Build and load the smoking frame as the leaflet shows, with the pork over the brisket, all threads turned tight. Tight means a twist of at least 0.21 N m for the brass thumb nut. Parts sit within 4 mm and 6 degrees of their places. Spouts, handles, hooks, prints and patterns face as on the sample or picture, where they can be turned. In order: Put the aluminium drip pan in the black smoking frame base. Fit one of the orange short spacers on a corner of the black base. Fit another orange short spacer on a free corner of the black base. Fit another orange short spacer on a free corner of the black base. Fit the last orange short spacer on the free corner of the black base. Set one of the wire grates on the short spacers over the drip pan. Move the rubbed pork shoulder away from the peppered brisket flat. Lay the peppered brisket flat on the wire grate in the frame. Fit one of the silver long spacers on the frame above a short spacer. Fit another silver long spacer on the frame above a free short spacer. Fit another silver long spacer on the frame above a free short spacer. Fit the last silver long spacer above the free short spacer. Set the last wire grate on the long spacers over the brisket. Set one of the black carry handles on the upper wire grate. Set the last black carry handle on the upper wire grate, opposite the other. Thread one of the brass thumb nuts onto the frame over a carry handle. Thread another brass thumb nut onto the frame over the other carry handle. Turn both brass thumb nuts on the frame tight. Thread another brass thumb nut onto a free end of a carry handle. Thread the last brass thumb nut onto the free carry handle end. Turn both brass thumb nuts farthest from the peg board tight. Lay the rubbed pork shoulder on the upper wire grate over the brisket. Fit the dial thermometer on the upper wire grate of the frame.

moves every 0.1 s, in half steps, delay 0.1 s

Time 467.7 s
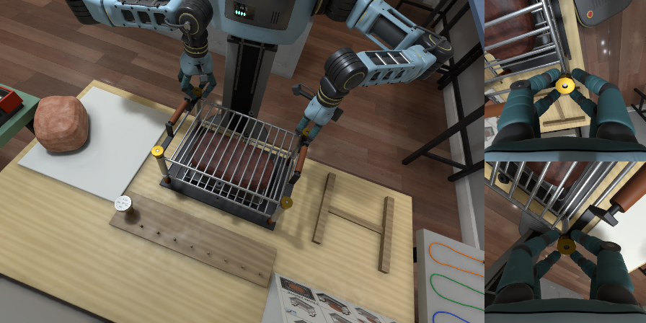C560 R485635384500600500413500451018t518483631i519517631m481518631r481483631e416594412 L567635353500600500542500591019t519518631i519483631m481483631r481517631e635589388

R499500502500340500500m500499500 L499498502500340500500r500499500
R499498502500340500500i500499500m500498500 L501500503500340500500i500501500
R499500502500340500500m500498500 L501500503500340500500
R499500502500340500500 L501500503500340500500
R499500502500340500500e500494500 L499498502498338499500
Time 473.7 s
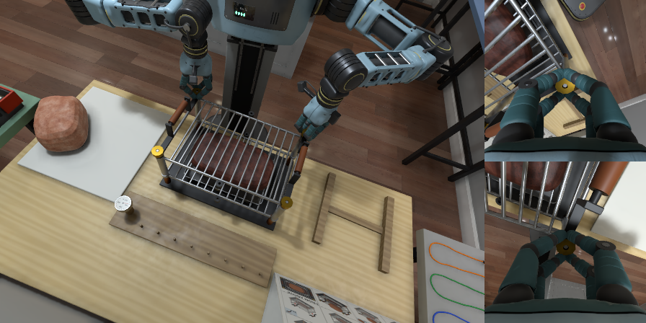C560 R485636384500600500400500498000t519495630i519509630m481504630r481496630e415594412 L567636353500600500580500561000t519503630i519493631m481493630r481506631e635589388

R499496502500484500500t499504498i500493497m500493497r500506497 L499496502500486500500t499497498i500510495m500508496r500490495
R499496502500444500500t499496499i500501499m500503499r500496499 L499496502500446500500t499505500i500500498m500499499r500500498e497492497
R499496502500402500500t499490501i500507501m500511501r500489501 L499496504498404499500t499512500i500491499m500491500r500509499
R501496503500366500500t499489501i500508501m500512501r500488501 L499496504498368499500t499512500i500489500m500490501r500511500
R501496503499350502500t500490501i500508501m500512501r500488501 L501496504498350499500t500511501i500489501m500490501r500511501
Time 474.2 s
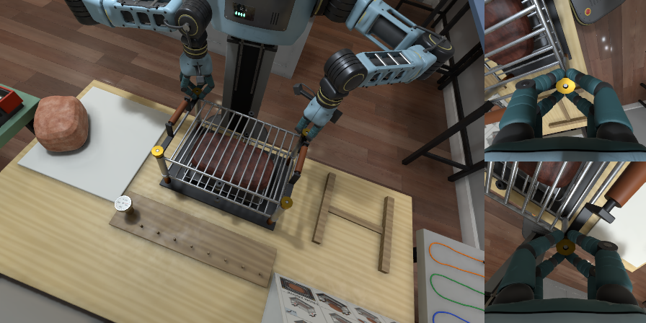C560 R485636384500600500409500460011t518486631i519514631m481512631r481488630e415594412 L567636353500600500551500586010t518514631i519488630m481487631r481512630e635588388

R499498502500342500500t500495501i500504501m500510501r500494501 L499498502500342500500t500505501m500495501r500509501
R500500500500340500500t500499500i500501500m500504500r500498500e501492498 L499500502500340500500t500501500i500498500r500503500
R500500500500340500500t500501500m500499500 L499500502500340500500t500499500m500501500r500499500
R499500502500340500500r500501500 L501500503500340500500i500501500m500501500
R499500502500340500500 L501498503500338500500t500499500e500496500
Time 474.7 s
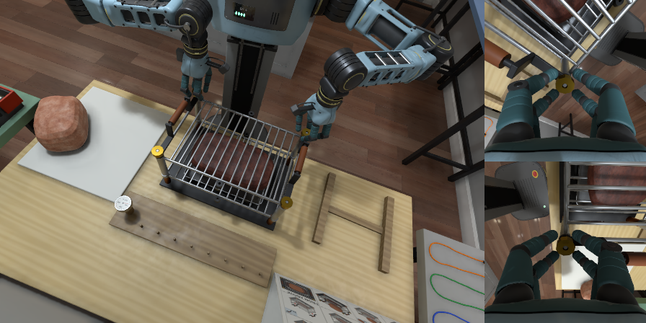C560 R485636384500600500489500401019t518482631i519517631m481518631r481483631e415593412 L567635353500600500451500587019t518518631i519482631m481483631r481518631e635589387

R499500502500340500500 L501498503498338499500
R499500502500340500500 L499498502498338499500
R499500502500340500500 L499500504498340499500
R499498502500338500500 L499500504500340500500
R499498502499338502500 L499500504500340500500
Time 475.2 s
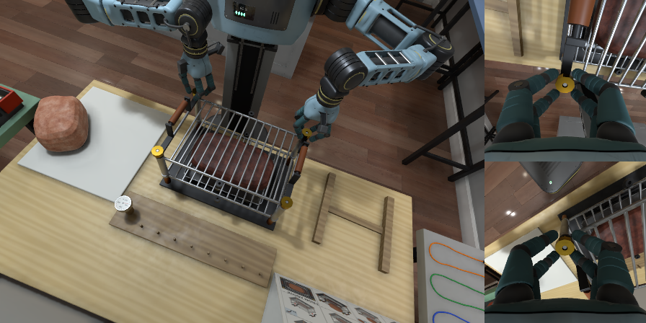C560 R485636384500600500581500441018t518483631i519517631m481517631r481483631e415593412 L567635353500600500400500500018t518517631i519483631m481483631r481517631e635589388

R501498503499338502500 L499498502500340500500
R501500503499340502500e501494498 L499498502500340500500e499496496
R501500503500340500500 L499498502500338500500
R499500502500340500500 L499498502500338500500
R499498502500340500500 L499500502500338500500
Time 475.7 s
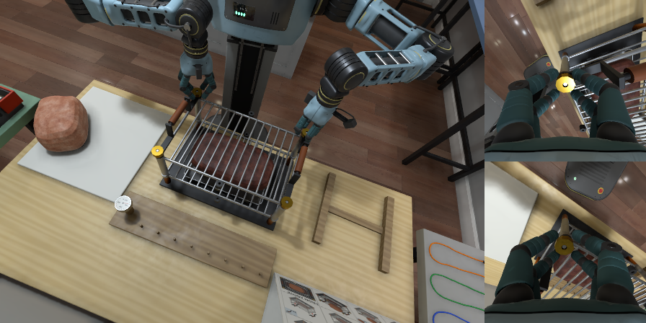C560 R485636384500600500591500542018t518483631i519517631m481517631r481483631e415593412 L567635353500600500451500413018t518517631i519483631m481483631r481517631e635589388

R499498502500340500500 L499500502500340500500
R501498503500338500500 L499500502500340500500
R501500503500338500500e501492498 L499498502500340500500
R501500503499338502500 L499498502500340500500
R499500504499340502500 L499498502500340500500e497494497
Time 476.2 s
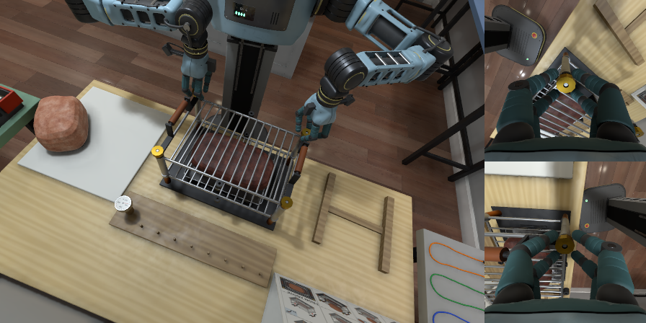C560 R485636384500600500508500600018t518483631i519517631m481517631r481483631e415592412 L567635353500600500552500414018t518517631i519483631m481483631r481517631e635589388

R499498504500340500500 L501500503500338500500
R499500504500346500500t500505500i500495500m500495500r500505500 L501500503500346500500t500495500i500505500m500506500r500495500
R499498502500380500500 L501500503500380500500
R499500502500422500500t500505500i500495500m500495500r500505500 L499498502500422500500t500495500i500505500m500506500r500495500
Rt500505500i500495500m500495500r500505500 Lt500495500i500505500m500506500r500495500
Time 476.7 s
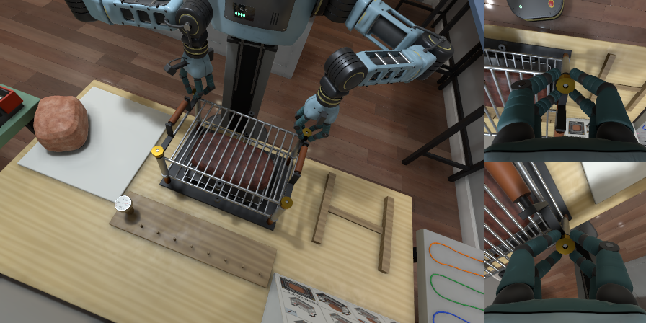C560 R485636384500600500427500568010t518487631i519514631m481513631r481487631e415592412 L567635353500600500599500487009t518513631i519487631m481488632r481513631e635589388

R501500503500496500500t500505500i500499500m500495500r500505500 L499498502500494500500t500497500i500505500m500501500r500495500
R501500503500544500500t500500499m500495500r500505500 L499500502500544500500t500500499i500505500r500499499
R501502503500592500500t500499499i500500499m500495500r500505500 L499502502500592500500i500505500r500500499
R499502502498628499500t500503499i500496499m500498499r500501499 L499502502500630500500t500497499i500502499m500505498r500495498
R499502502498650499500t500508498i500491497m500494497r500504497e499500502 L499502502500650500500t500493498i500506497m500510496r500490497
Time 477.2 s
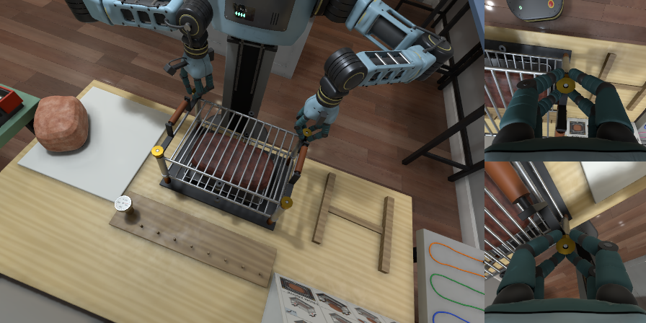C560 R485636384500600500450500586008t519488631i519513631m481508632r481493631e415593412 L567636353500600500591500459004t519512631i519492631m481489632r481512631e635589388

R499500502500658500500t500511497i500487495m500490495r500509495 L499500502500658500500t500490496i500511494m500514494r500485494
R499500502500662500500t500511496i500486495m500489495r500511495 L499500502500662500500t500490496i500512494m500514494r500485494
R499500502500662500500t500509496i500487494m500490495r500511495 L499500502500662500500
R501500503500664500500t500508496i500488495m500489495 L499498504500662500500
R501500503500664500500r500511495e501500498 L499498504500664500500
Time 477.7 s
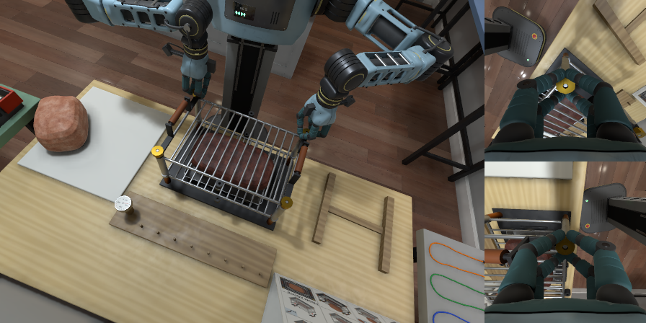C560 R485636384500600500550500587000t519493630i519509630m481506630r481494630e415593412 L567636353500600500510500401000t519507629i519494630m481494630r481507630e635589388

R501500503500664500500 L499498504500664500500e499494497
R501498503500662500500 L499498504500664500500
R501498503498662499500 L499498504500664500500
R501498504498664499500 L499498504499664502500
R501500504498664499500e500498500 L499498504499664502500
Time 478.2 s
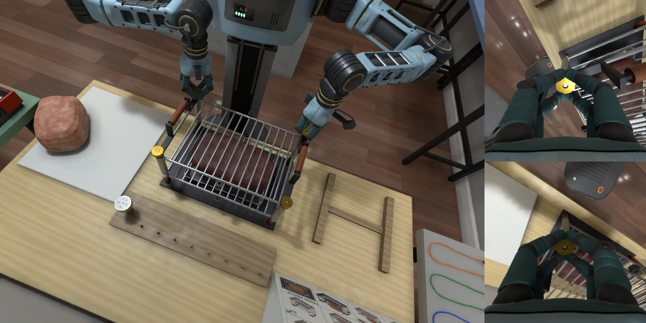C560 R485636384500600500600500497000t519493630i519508630m481505630r481494630e415593412 L567636353501600501417501444000t519506629i519493630m481494630r481507630e635589388

R501500504500664500500 L499498504499664502500
R501498504501662498500 L499498504500664500500
R501498504501662498500 L499498504500664500500
R501498504498664499500 L499498504500662500500e497494497
R501500504500664500500 L499498504500662500500
